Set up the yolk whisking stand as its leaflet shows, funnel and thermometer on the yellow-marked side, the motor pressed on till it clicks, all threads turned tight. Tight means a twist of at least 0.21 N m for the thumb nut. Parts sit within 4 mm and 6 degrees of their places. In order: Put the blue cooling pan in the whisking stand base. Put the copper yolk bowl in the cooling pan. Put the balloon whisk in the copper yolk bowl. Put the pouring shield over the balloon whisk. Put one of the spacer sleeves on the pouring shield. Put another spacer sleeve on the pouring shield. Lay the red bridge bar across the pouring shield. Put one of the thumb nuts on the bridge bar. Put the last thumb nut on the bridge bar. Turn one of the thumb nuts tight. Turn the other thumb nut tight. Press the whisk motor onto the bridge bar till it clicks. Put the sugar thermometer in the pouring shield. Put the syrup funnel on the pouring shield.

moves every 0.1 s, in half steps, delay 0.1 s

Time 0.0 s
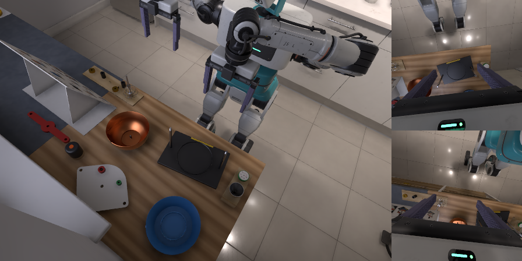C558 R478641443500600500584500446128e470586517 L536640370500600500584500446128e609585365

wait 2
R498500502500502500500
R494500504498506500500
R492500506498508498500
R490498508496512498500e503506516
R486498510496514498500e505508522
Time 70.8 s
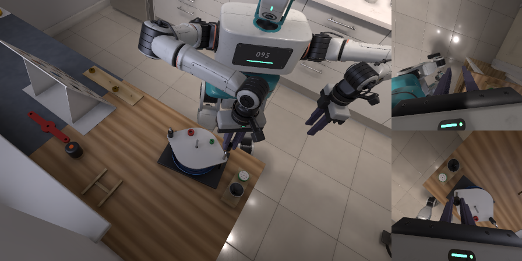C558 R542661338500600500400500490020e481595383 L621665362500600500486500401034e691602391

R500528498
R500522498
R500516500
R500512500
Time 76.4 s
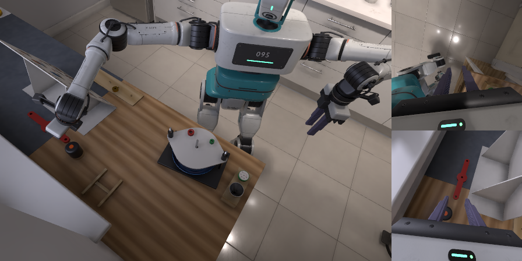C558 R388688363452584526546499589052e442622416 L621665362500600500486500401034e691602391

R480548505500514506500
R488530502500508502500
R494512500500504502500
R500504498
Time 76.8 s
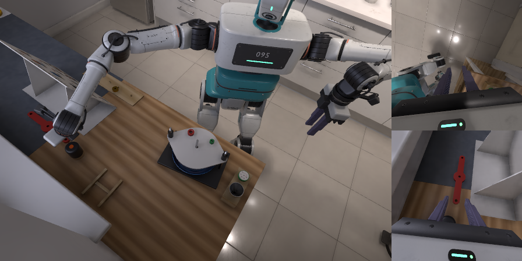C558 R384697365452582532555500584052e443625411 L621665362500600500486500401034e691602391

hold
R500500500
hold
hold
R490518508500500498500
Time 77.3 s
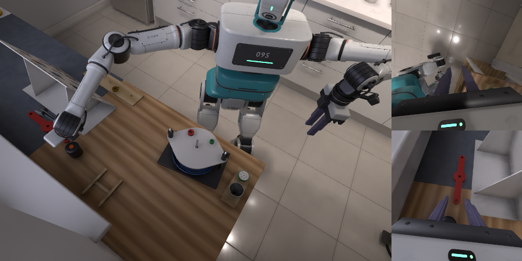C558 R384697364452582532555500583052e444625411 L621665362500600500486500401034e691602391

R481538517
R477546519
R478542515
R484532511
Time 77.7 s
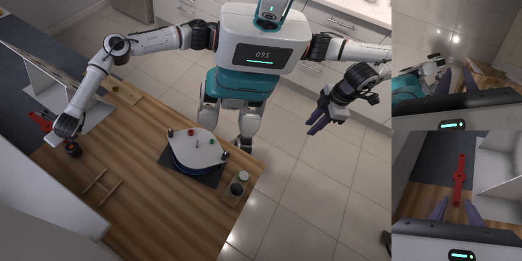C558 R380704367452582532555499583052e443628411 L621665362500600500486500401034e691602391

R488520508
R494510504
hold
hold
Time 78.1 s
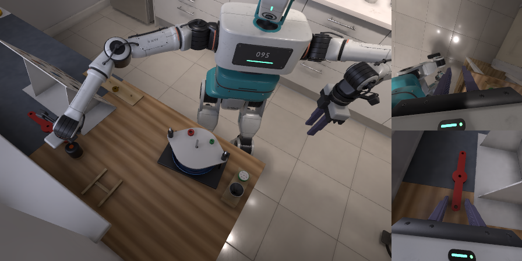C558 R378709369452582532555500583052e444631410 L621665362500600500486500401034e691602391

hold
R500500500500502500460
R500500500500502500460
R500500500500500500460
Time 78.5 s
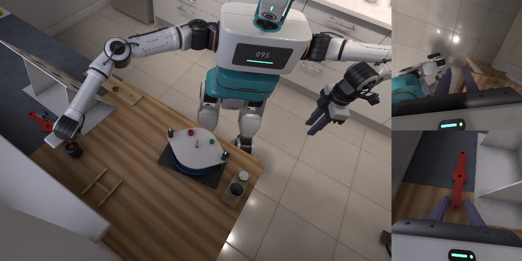C558 R378709369453582532556500583052e444631410 L621665362500600500486500401034e691602391

hold
R498500500500500500470
R500500500
hold
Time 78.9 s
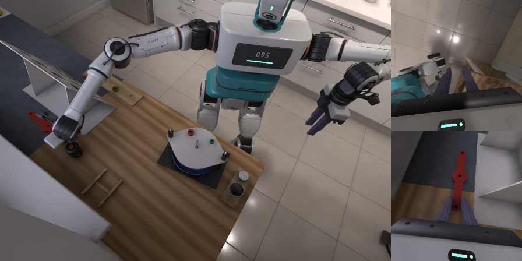C558 R378709369453582532556500583027e444631410 L621665362500600500486500401034e691602391

hold
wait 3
R506470498500498500500 L526500487500488500500
R516440497500496500500 L553500472500474500500
R538420493500490500500 L577500463500464500500
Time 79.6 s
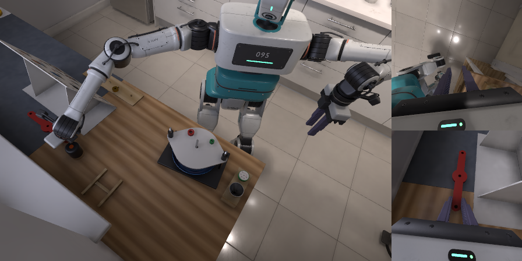C558 R378707369452582532555500583028e443630411 L623665360500600500489500401034e692603392

R560418488500484500500 L587502457500460500500
R573422484500478500500 L589502455500458498500
R581428483502472500500 L587500457500458498500e521514527
R585432481502468500500 L575500461500464498500e515508522
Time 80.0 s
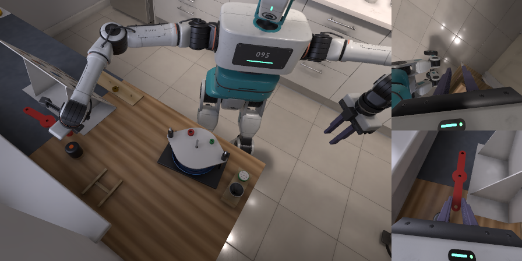C558 R390690366449582525545501589028e439624422 L641665352499600500518500402034e699609399

R589436479502464498500 L559500470498472498500
R591438477502460498500 L539500479498482498500
R593440477502458500500 L524500487500488498500
R595444475502456500500e500486508 L512500494
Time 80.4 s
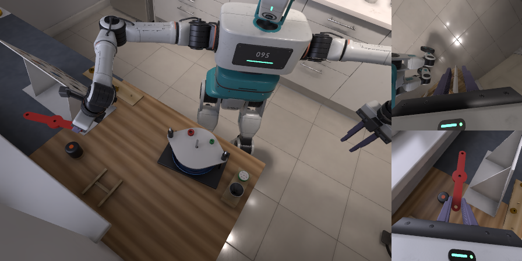C558 R411674361444582508515501599028e438622431 L655665345499600500540500408034e701611402

R597448473502452500500e500484506
R601450473500448500500e502486502
R603456471500446498500
R603460469502446498500
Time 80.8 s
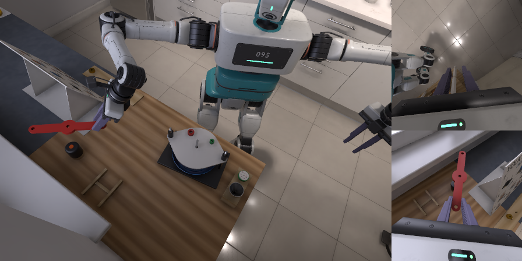C558 R430664357443582490483501599028e438620432 L656665344500600500541500409034e701611402

R603466469502446500500
R603472469500444500500
R603476469500444500500
R601482469500444500500e506480488
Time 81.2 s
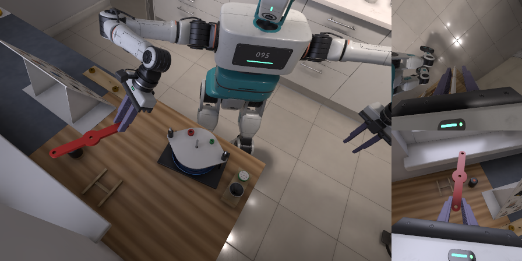C558 R452656350452582468445500583028e439617430 L656665344500600500541500409034e701611402

R599486469500444500500e506480488
R597490471500444498500e508482488
R597494471500444498500
R595496471498444500500
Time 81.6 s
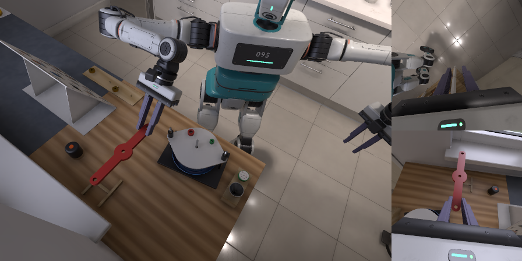C558 R476653343472582450413500549028e440612426 L656665344500600500541500409034e701611402

R595496473498444500500
R593496477498446498500
R591498477500446498500
R589500479500444500500
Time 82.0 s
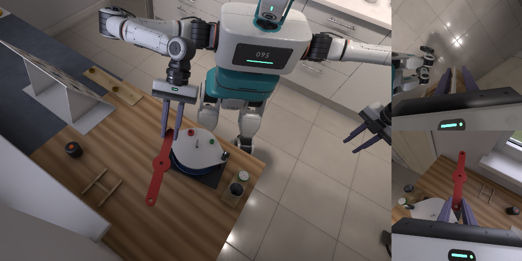C558 R494652339492582443401500515028e441611423 L656665344500600500541500409034e701611402

R587502481498444500500e511490478
R587500481498446498500
R585500483498446498500
R584504485498446498500
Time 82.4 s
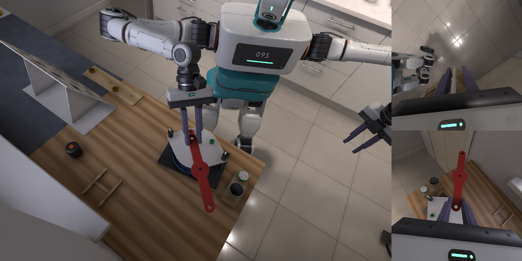C558 R513652335516582445404500473028e444609417 L656665345500600500541500409034e701611402

R582506487498446498500
R582506489498446500500
R580504489498446500500e526496453
R578506491498446498500e530498451
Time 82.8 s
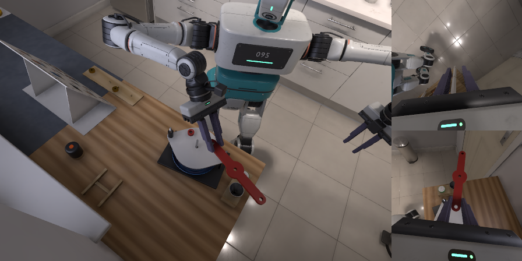C558 R534654332539582458426500432028e450609405 L656665344500600500541500409034e701611402

R576506493498446498500
R576506493498446500500
R574506494498444500500
R572506494498444498500
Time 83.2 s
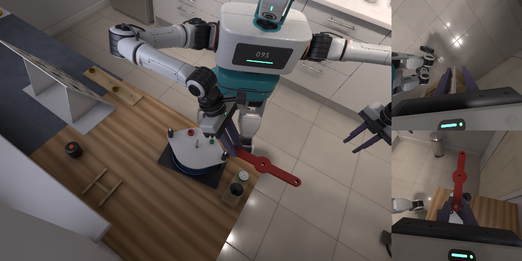C558 R548655331551582475455500411028e456610396 L656665344500600500541500409034e701611402

R570506494498446498500
R568506494498448500500
R566506494498448500500
R556506496498454500500
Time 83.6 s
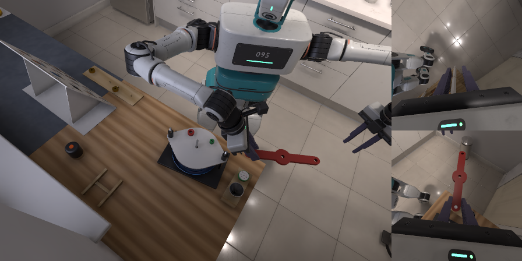C558 R564656330557582498496500400028e471613381 L656665344500600500541500409034e701611402

R546504496498464498500
R532502499500476498500
R518500499500484498500
R508500500
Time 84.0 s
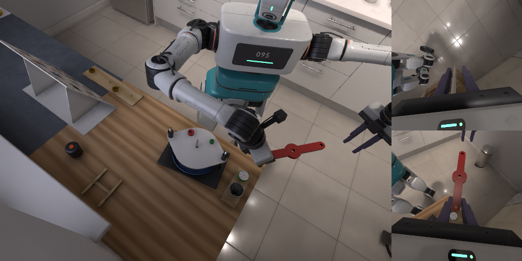C558 R574657329556582515526500403028e486616372 L656665344500600500541500409034e701611402

R502500500
hold
hold
B500500499
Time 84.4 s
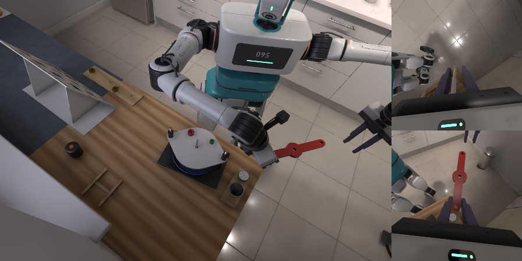C558 R575657329556582516527500404028e487616372 L656665344500600500541500409034e701611402

B500500493
B500500483
B500500470
B500500458
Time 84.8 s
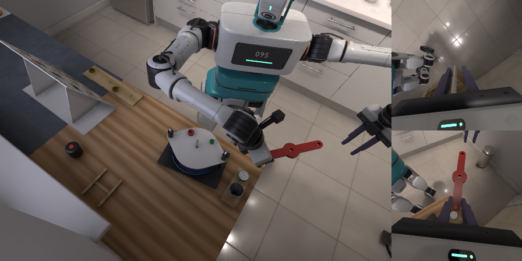C558 R571657329556582514524500403028e485616374 L652665342500600500538500408034e700611399

R496500500 L498500500 B500500448
B500500440
L498500500 B500500433
L498500498 B500500427
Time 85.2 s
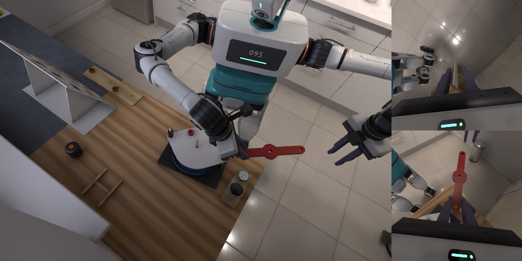C558 R550658331558582504508500400028e474616389 L633665331500600500522500403034e691611381

B500500424
L498498500 B500500424
B500500425
R500498500 B500500428
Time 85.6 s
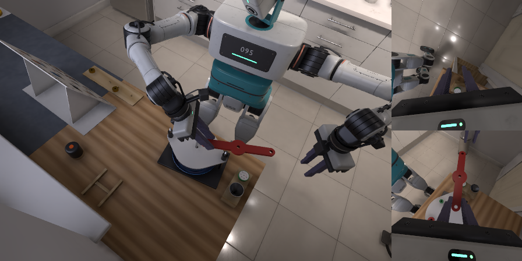C558 R523658340557581491485500401028e462616413 L603665320500600500499500400034e671611356

B500500434
B500500441
L502500500 B500500450
R502500500 B500500461
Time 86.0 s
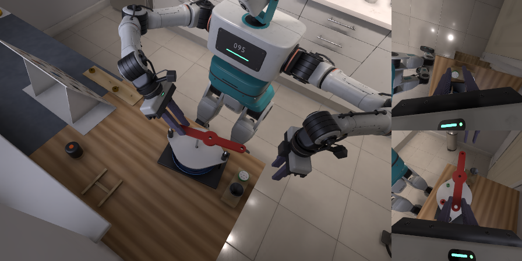C558 R502657352554581480466500406028e456616437 L577665318501600500480500402034e650610339

L502500500 B500500473
B500500485
R504498498 L504500500
hold
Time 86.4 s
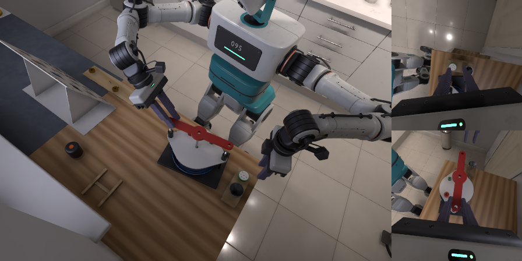C558 R495657358553581476459500409028e456616448 L567665318501600500473500404034e640611333

hold
R498500500
hold
hold
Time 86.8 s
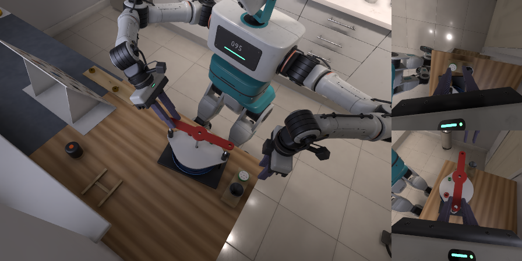C558 R496657357553582476459500409028e456616447 L568665318500600500473500404034e640611333

hold
R500512502
R498526504
R498526504
R500514502
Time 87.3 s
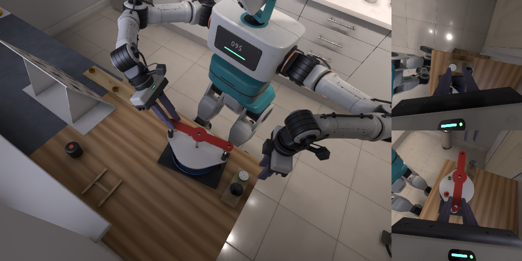C558 R496660358553582476459500409028e455617448 L568665318500600500473500404034e640611333

R502506502500500500500
hold
hold
hold
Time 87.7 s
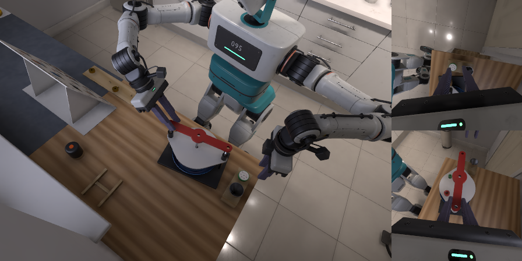C558 R496662358552582476459500409028e455618448 L568665318500600500473500404034e640611333

hold
R500512498500502498500
R500526498
R500528500
R500520500500500498500
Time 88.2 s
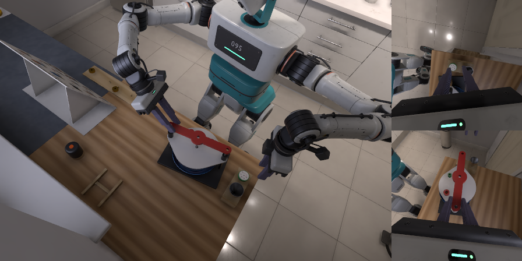C558 R496667358553581476458500409028e454621449 L568665318500600500473500404034e640611333

R500516500
R500512500
R500506500
hold
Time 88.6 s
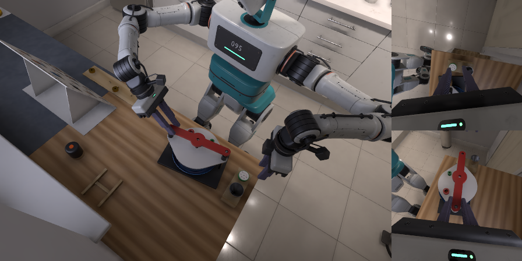C558 R496669358553581476459501409028e454622449 L568665318500600500473500404034e640611333

hold
R500512500
R500522500
R500522500
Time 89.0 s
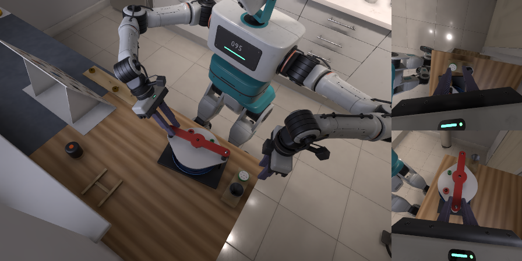C558 R496671358553581476459501409028e454623449 L568665318500600500473500404034e640611333

R500514500
R500508500
hold
hold
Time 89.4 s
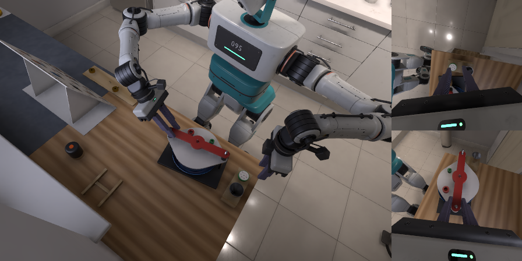C558 R496674358553581476459500409028e454625449 L568665318500600500473500404034e640611333

R500500500500500500518
hold
hold
hold
hold
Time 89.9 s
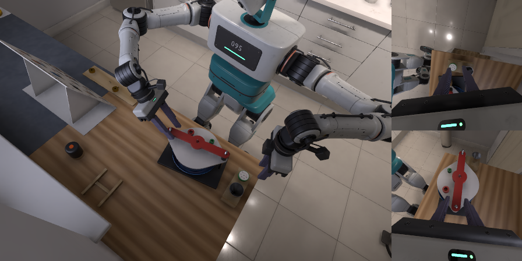C558 R496674358553581476459500409046e454625449 L568665318500600500473500404034e640611333

hold
R482476509500502500505
R463454519500504502500
R443446534502510506500
R430454550506516508500
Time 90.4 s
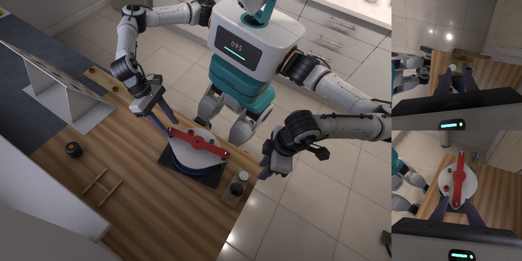C558 R492669360552582475457500410051e453622451 L568665318500600500473500404034e640611333

R420468561506522510500e480466569
R416484569506524510500
R416496575508524510500
R416502575508524510500
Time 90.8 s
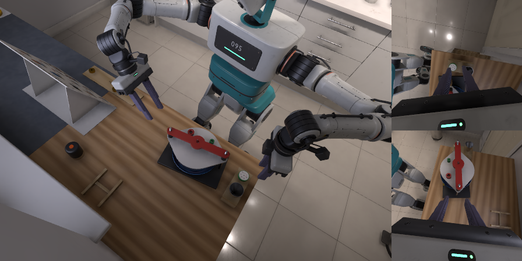C558 R473662374541586471442500419051e447616470 L568665318500600500473500404034e640611333

R416510575510522510500
R416514575510522510500
R418518575510524510500
R421522577510524510500e502498564
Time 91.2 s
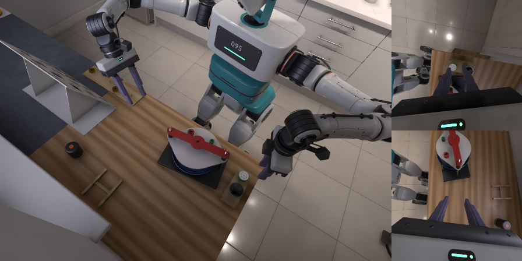C558 R454664391529591470428500430051e446617485 L568665318500600500473500404034e640611333

R421526577512524510500
R420528575512524508500
R420532575512524508500
R421534577512524508500
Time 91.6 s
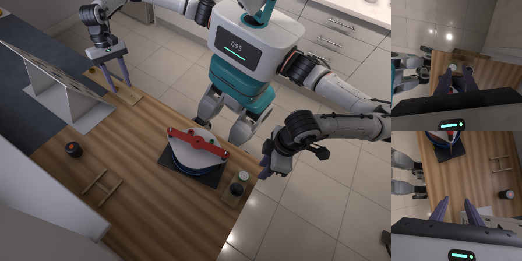C558 R437670407518595473417501445051e447618497 L568665318500600500473500404034e640611333

R423534577512524508500
R425534577512524506500
R427534577512524506500
R427534579512524506500e507502526
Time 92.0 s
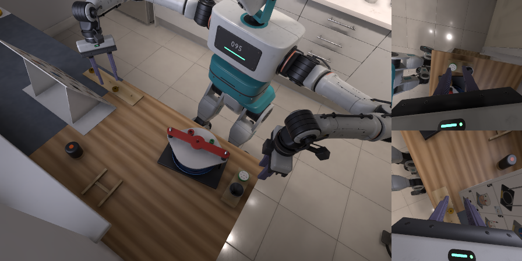C558 R422676421511597478409501459051e448620503 L568665318500600500473500404034e640611333

R429534582512524506500
R431532582512524506500
R433534584514526504500
R435534586514526504500
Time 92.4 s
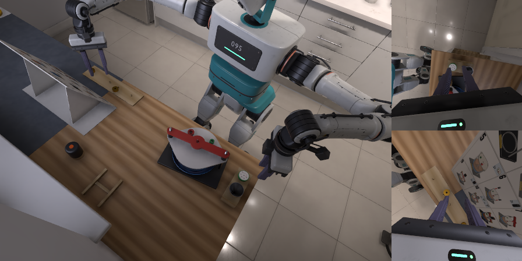C558 R406684439504599485403500476051e449622508 L568664318500600500473500404034e640611333

R437532586514524504500
R439532584514522502500
R448528572512520502500
R458522557510516502500
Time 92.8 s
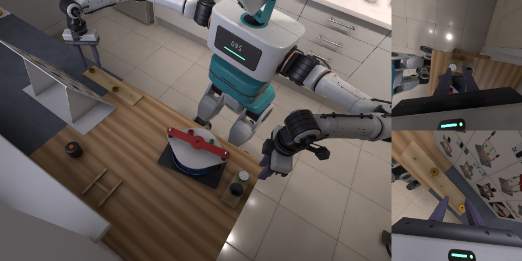C558 R392691458501600495400501494051e449624509 L568664318500600500473500404034e640611333

R469514539506510502500
R483508525504508502500
R492504512
hold
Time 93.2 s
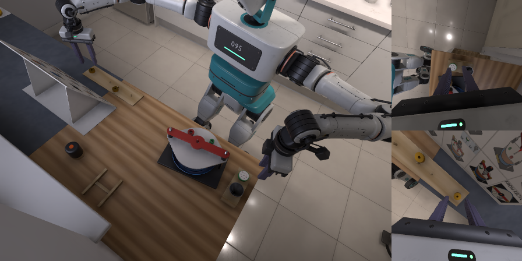C558 R385694467500600500400500504051e448625508 L568665318500600500473500404034e640611333

hold
hold
hold
R500522498
R498546496
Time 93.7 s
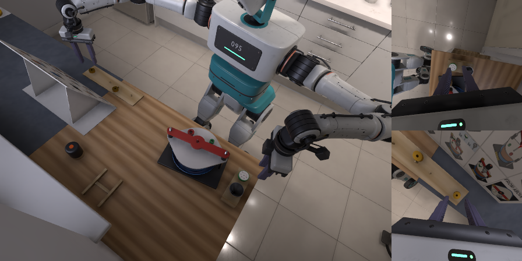C558 R385694468500600500400500504051e448625508 L568665318500600500473500404034e640611333

R498556496500498500500
R500550498e498508494
R500538500498500500500
R500526500
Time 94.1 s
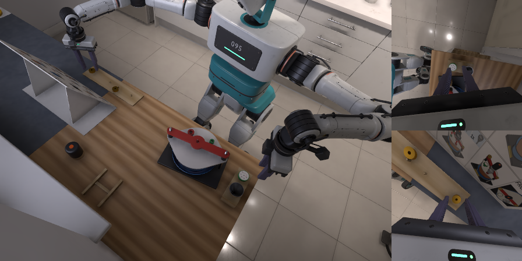C558 R385705467500600501400500504051e448628506 L568664318500600500473500404034e640611333

R500514500
hold
hold
hold
hold
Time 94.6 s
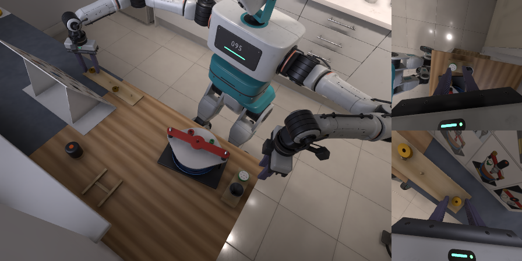C558 R385708467500600500400500504051e448629506 L568665318500600500473500404034e640611333

R500500500500500500460
R500500500500500500460
R500500500500500500460
R500500500500500500460
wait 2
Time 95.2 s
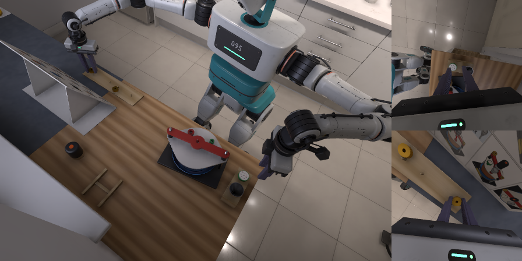C558 R385708467500600500400500504027e448629506 L568665318500600500473500404034e640611333

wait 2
R506478496500496500500
R514458486500492500500
R531454465500482500500
R550462444502470500500
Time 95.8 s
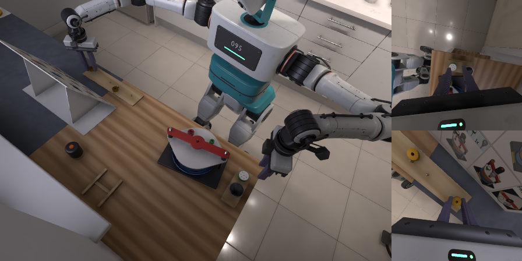C558 R388702463500600499400500497027e448627508 L568664318500600500473500404034e640611333

R564466430502466500500
R569464422500468498500
R571464420498472498500
R571466422500472498500e495482478
